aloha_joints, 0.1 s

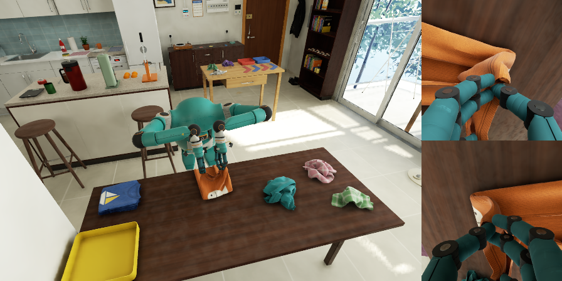R joints 125 55 -67 109 83 -91 -94, 541 -51 131, 37 6 -93, -93 9 -36, 0, tips 0 -4 145, 12 9 147, -12 0 146. L joints 135 59 -81 112 -91 83 102, 535 63 128, 36 -5 -93, 88 34 32, 0, tips 0 8 146, 12 -4 147, -12 -4 148. Torso joints 314. Base. Camera 1423 -153 959, -80 14 -58, 21 98 -5
[2.355, 1.036, -1.412, 1.946, -1.596, 1.447, 1.781, 0.00, 0.000, 0.008, 0.146, 0.012, -0.004, 0.147, -0.012, -0.004, 0.148, 2.182, 0.967, -1.178, 1.908, 1.447, -1.596, -1.636, 0.00, 0.000, -0.004, 0.145, 0.012, 0.009, 0.147, -0.012, 0.000, 0.146, 0.314, 0.000, 0.000, 0.000]

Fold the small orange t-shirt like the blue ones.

[2.338, 1.045, -1.444, 2.070, -1.746, 1.422, 1.887, 0.00, 0.000, -0.005, 0.140, 0.012, 0.006, 0.143, -0.012, 0.007, 0.142, 2.158, 0.990, -1.203, 2.057, 1.324, -1.577, -1.529, 0.00, 0.000, 0.006, 0.140, 0.012, -0.001, 0.143, -0.012, -0.006, 0.143, 0.314, 0.000, 0.000, 0.000]
